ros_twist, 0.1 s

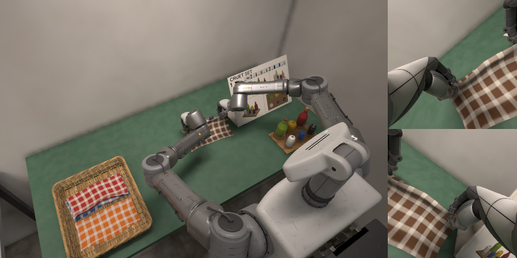R 735 -209 76, 2 0 -100, 100 -9 2, 0, tips 18 46 132, 24 62 135, 6 62 134, -11 58 131. L 754 -9 77, 2 0 -100, -100 9 -2, 0, tips 18 -46 132, 25 -61 135, 6 -60 135, -11 -55 132. Base. Camera -33 403 1165, 55 -30 -78, -50 -87 -1

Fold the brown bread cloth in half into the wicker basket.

right_twist: {linear: {x: 0.000, y: 0.000, z: 0.000}, angular: {x: 0.00, y: 0.00, z: 0.00}}
right_gripper: {position: 0.000}
right_thumb: {thumb_x: 0.000, thumb_y: 0.000, thumb_z: 0.000}
right_index: {index_x: 0.000, index_y: 0.000, index_z: 0.000}
right_middle: {middle_x: 0.000, middle_y: 0.000, middle_z: 0.000}
right_ring: {ring_x: 0.000, ring_y: -0.010, ring_z: 0.001}
left_twist: {linear: {x: 0.000, y: 0.000, z: 0.000}, angular: {x: 0.00, y: 0.00, z: 0.00}}
left_gripper: {position: 0.000}
left_thumb: {thumb_x: 0.000, thumb_y: 0.000, thumb_z: 0.000}
left_index: {index_x: 0.000, index_y: 0.000, index_z: 0.000}
left_middle: {middle_x: 0.000, middle_y: 0.000, middle_z: 0.000}
left_ring: {ring_x: 0.000, ring_y: 0.000, ring_z: 0.000}
cmd_vel: {linear: {x: 0.000, y: 0.000}, angular: {z: 0.00}}
